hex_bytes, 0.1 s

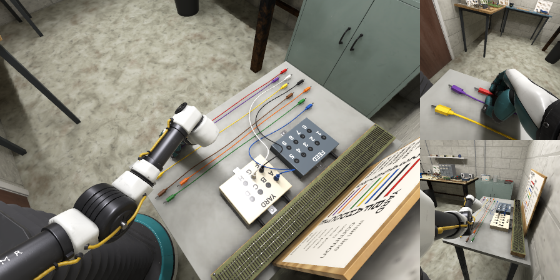R -190 698 334, -36 89 -28, -61 0 79, 5, tips 18 32 106, 18 61 107, 7 43 74, -10 40 66, -21 39 59. Base. Camera 694, -4 88 47, 100 5 0

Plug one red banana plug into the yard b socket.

800800800800800800FFF80081E7FD8027E47FB800800800800800800800800800800800800
